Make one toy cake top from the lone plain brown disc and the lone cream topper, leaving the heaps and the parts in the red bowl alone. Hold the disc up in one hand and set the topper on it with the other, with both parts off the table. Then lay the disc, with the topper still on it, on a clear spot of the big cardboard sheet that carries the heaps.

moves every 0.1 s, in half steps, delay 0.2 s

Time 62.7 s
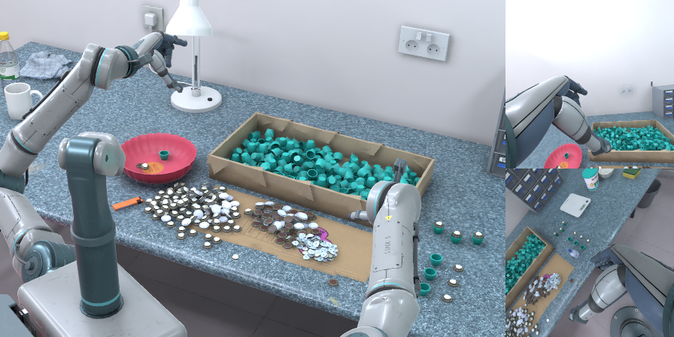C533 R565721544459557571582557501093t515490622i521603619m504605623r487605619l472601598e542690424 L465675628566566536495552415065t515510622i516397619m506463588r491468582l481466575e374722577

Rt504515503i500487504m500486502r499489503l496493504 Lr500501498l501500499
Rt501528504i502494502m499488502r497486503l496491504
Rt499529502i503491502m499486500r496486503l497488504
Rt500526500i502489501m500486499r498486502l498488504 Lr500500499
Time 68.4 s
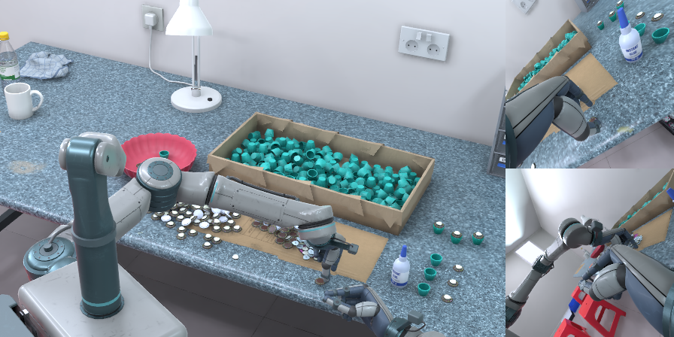C533 R545763542400491503504492600000t521539622i521554621m506530592r491526581l483528572e547760443 L550789593497600495458495409014t515476622i515430623m506464587r491468578l482468571e456721578

hold
hold
L497512500
L497522500
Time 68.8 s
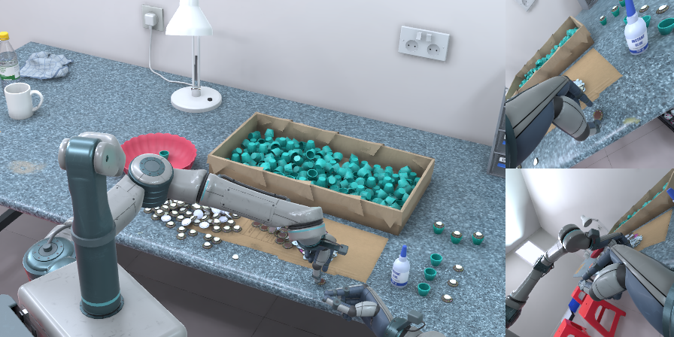C533 R545763542400491503504492600000t521539622i521554621m506530592r491526581l483528572e547761443 L547790594498600495458495409014t515476622i515430623m506464587r491468578l482468571e452720581

L500520500
L501510502
L500506500
L500506500
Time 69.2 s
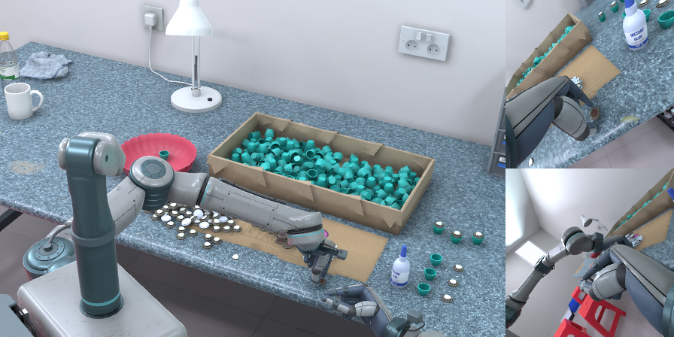C533 R544763542400491503504492600000t521539622i521554621m506530592r491526581l483528572e547761443 L546793594497600495458494409014t515476622i515430623m506464587r491468578l482468571e452722581

L500506500
L500506500
hold
hold
L496504495502500499500
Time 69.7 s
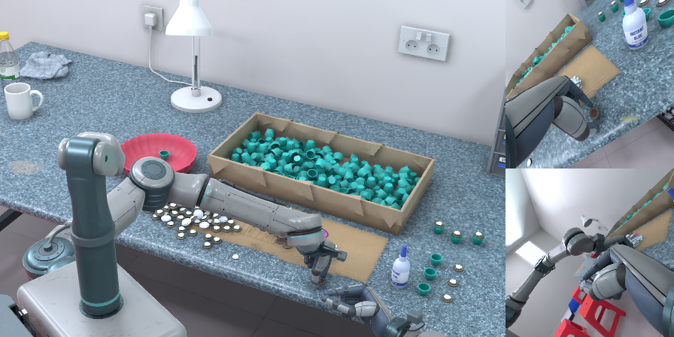C533 R544763542400491503504492600000t521539622i521554621m506530592r491526581l483528572e547760443 L546794594498600495458495409014t515476622i515430623m506464587r491468578l482468571e452722581

L494504489506500498500
L491504482512500496500
L487506474517500492500
L485508471518500491500
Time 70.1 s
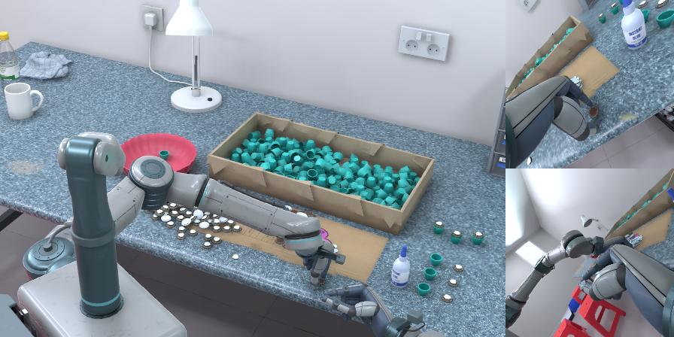C533 R544763542400491503504492600000t521539622i521554621m506530592r491526581l483528572e547761443 L546794593499600499458499409015t515476622i515428623m506464587r491468578l482468571e452722581

L486508473518500491500i499501500
L491508479515500493500
L494508487509500495500
L497506492i500503500
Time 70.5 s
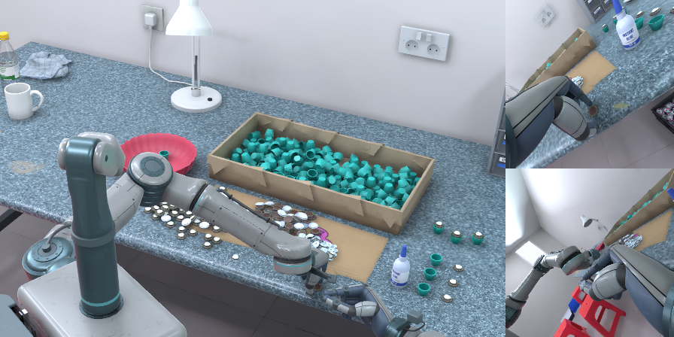C533 R544763542400491503504492600000t521539622i521554621m506530592r491526581l483528572e547761443 L543795587506599513459514410015t515476622i515428623m506464587r491468578l482468571e451720581

hold
Li501505500
hold
Lt500494500i501511499
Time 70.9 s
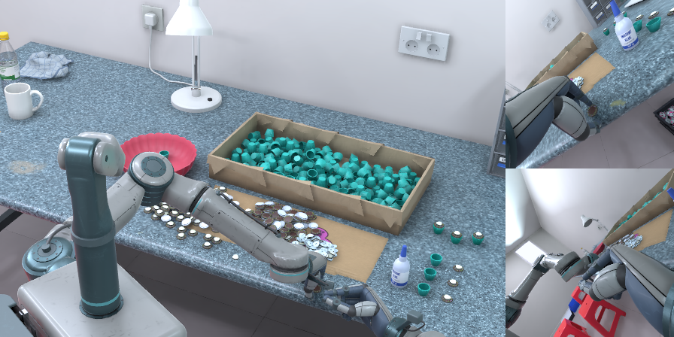C533 R544763542400491503504492600000t521539622i521554621m506530592r491526581l483528572e547761443 L543796586508598516459518411015t515476622i514427623m506464587r491468578l482468571e451719581

L498504501i501510499
L498504501500500503500
Lt500495500i501506499
Lt500497499i500503500m500500499r500501499l501500499
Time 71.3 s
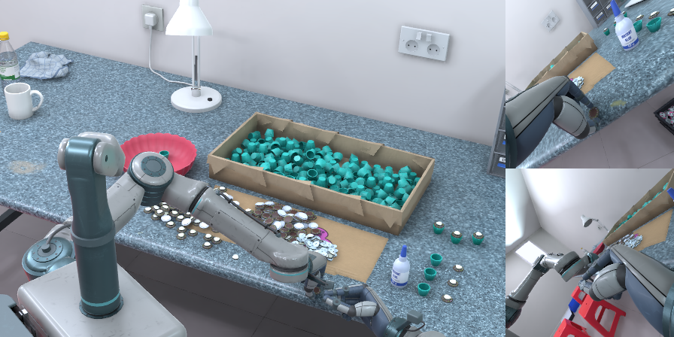C533 R544763542400491503504492600000t521539622i521554621m506530592r491526581l483528572e547761443 L543796586508598516459518411008t515472622i515434623m506464587r491468578l482468571e451719581

Lm500501497r500501497l501500498
Lr500501496l501500498
Lt500499499m500501497l501500498
hold
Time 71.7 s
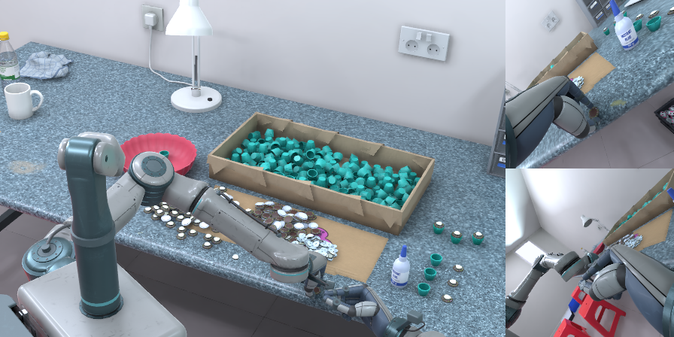C533 R544763542400491503504492600000t521539622i521554621m506530592r491526581l483528572e547761443 L543796586507598516459518411006t515471622i515434623m506464585r491469576l482468569e452719581

hold
L498502501t500497500
L498500501r500500498
L498496501
L500492500t501497499
